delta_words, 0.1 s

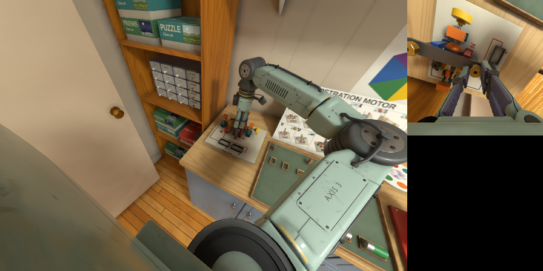R 171 427 499, 0 100 0, -18 0 -98, 23. Base. Camera 562, 0 72 69, 100 0 0

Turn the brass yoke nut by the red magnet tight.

R left 1 cw 28 close 8 B500500500
